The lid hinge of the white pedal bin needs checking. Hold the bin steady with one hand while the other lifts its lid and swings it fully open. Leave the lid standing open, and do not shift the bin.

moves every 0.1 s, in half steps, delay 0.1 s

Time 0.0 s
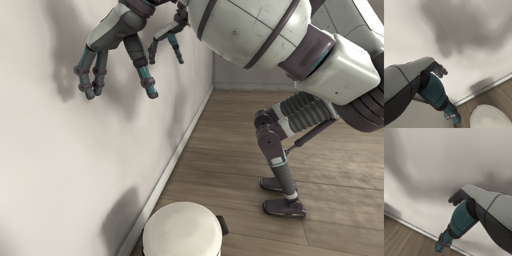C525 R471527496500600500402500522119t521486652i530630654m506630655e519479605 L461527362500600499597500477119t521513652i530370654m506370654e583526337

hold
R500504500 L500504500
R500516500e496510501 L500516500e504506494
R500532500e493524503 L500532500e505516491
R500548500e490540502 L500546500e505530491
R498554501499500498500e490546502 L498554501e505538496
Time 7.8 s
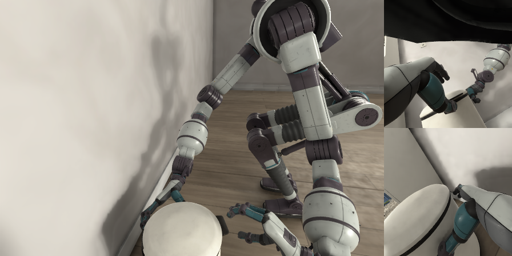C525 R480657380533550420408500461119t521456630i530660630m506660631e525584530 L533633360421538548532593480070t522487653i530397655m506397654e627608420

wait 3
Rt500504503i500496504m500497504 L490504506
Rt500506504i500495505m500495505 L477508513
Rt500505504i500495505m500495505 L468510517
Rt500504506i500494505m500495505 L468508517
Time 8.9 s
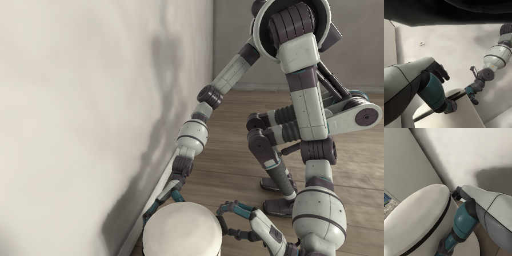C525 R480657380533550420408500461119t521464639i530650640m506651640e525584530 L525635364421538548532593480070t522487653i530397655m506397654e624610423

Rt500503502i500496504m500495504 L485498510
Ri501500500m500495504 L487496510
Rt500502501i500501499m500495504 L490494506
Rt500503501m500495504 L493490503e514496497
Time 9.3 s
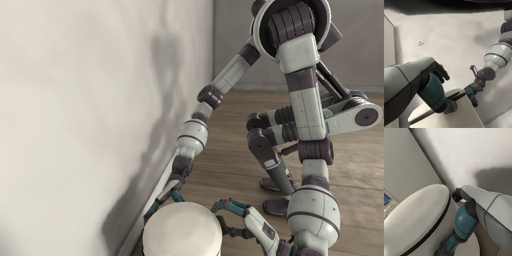C525 R480657380533550420408500462119t521469642i530646643m506644646e525584530 L521635367421538548532593480070t522487653i530397655m506397654e622611424

Rt500504502m500495503 L498488501e523490489
Rt500504502m500494503 L502486499e525488488
Rt500502501i500498501m500499500 L500478500500498500500e518492497
Ri500497501 L497470499
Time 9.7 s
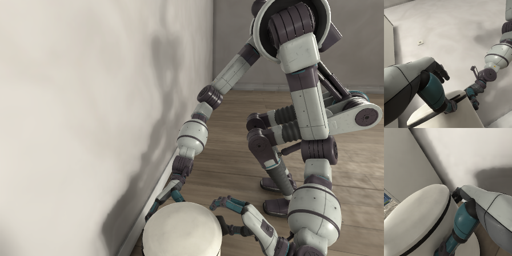C525 R480657380533550420408500462119t521471643i530647642m506640650e525584530 L521633367421538548532593480071t522488653i530397655m506397654e625610423

Rt501503501i500496502m500498500 L497456499501496502500e520494503
L497444497501496504500t499498500e538484491
Rm500497501 L492428497501494504500e538482493
L484416493501492504500t499497500e540478486
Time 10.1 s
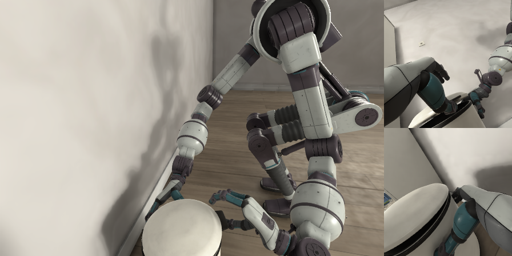C525 R480657380533550420408500461119t521473644i530646643m506640649e525584531 L520625367419537546532593481072t522489653i530397655m506397654e630608423

L476408494501492504500e536480483
L473404491503492503500e526486483
L464404491502492506500t499497500e505496491
Rt499500500 L455404490502490506500
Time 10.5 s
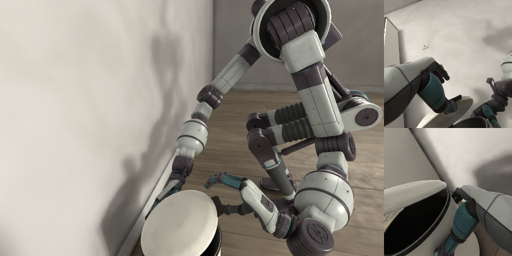C525 R480657381533550420408500461119t522474644i530646643m506639649e525584531 L516607366417535543532593484071t521488653i530397655m506397654e637604419

L448408488502490506500
L441412487502490506500
L434418485502492506500
L427424484502492506500t500497500
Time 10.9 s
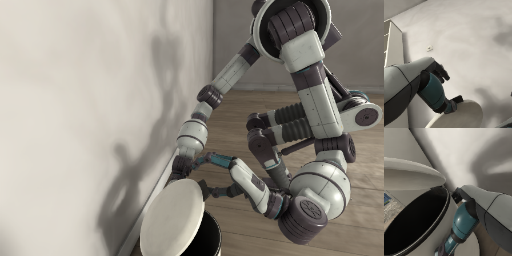C525 R480657381533550420408500461119t521473644i530645643m506639649e525584531 L505588364414533538530595487071t521488653i530397655m506397654e634605416

L421432484502490506500e453512463
L418438483500490504500
L416446484500490504500
L415456482500490504500
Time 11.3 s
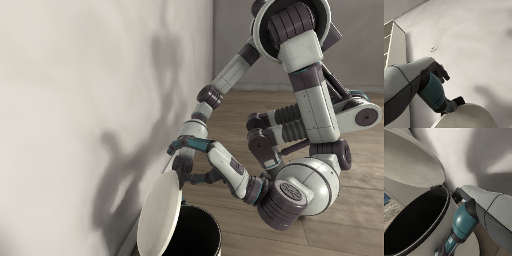C525 R480657380533550420408500461119t521473644i530645643m506639649e525584531 L490574360411530534528596490070t521487653i530397655m506397654e625607408

L416466484501490504500
L421474484501492504500
L428482486501492504500t500499500e444506477
L433486488t499500500
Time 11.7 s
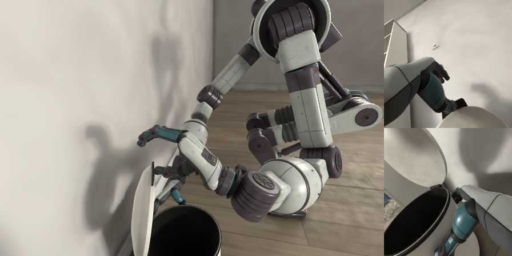C525 R480657380533550420408500462119t521473644i530645643m505639649e525584531 L473566357408527529526596492069t521486653i530397655m506397654e612609402

L440492490501494502500
Rt501500500 L449494490501494502500
L458500493t500501500
L469498493499496503500
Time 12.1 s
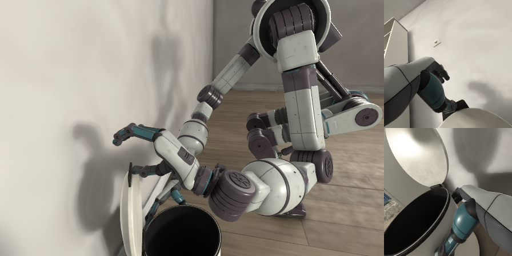C525 R480657380533550420408500462119t521473644i530645643m505639649e525584531 L461564355407525526525597494069t521486653i530397655m506397654e602610398

L479498496
L486500497
hold
hold
